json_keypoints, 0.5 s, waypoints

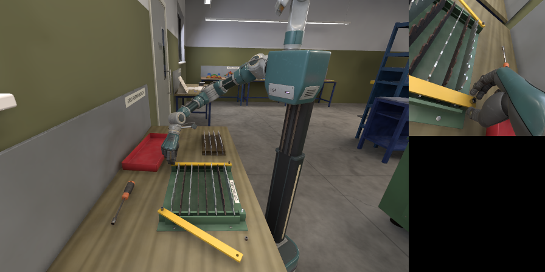R 532 -240 61, 0 -3 -100, 69 73 -2, 21, tips 15 29 124, 24 65 126, 6 65 125, -10 40 66, -21 39 60. Base. Camera 843 574 553, -48 -79 -38, -86 51 2
{"arm": {"points": [531.9, -237.4, 180.9, 517.7, -255.5, 61.3, 546.3, -225.4, 60.6], "thumb": [14.7, 28.6, 124.3], "index": [24.1, 65.2, 125.7], "middle": [6.3, 65.0, 125.2], "ring": [-9.8, 40.1, 66.2], "little": [-21.4, 39.1, 59.7]}, "base": [0.0, 0.0, 0.000]}

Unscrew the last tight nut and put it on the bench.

{"arm": {"points": [532.4, -234.2, 181.2, 511.1, -238.3, 61.3, 553.0, -234.7, 61.1], "thumb": [14.6, 28.7, 124.3], "index": [24.1, 65.8, 125.1], "middle": [6.3, 65.5, 125.3], "ring": [-9.8, 40.1, 66.3], "little": [-20.9, 39.2, 59.2]}, "base": [0.1, 0.1, 0.000]}
